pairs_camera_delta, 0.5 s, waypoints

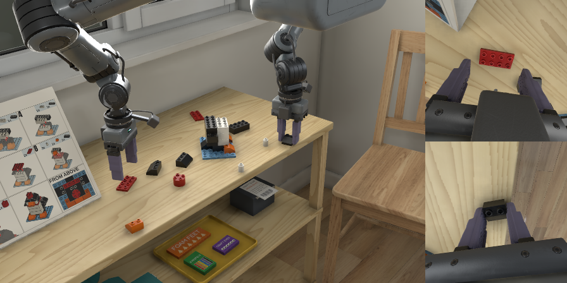R 226 -12 1508, 3 89 46, 86 21 -46, 34. L -227 65 1311, 3 88 47, 26 -46 85, 78. Base. Camera 719, -3 -88 -47

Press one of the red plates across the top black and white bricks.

R: position x=-3 y=-10 z=-6 rotation rx=+0.0 ry=-0.9 rz=-0.5 grip=-33 | L: position x=+0 y=+0 z=+0 | base forward=+0 left=+0 turn_left=+0.0
